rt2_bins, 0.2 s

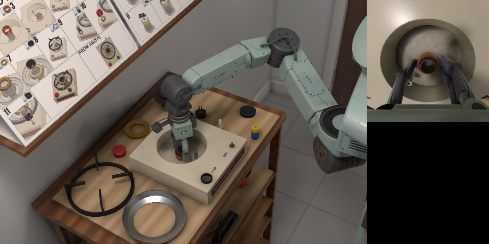R 674 80 49, 0 0 -100, 70 -71 0, 59. Base. Camera 118 968 1172, 38 -62 -69, -88 -47 -7

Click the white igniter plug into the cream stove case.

0 128 128 132 128 128 128 129 128 128 128
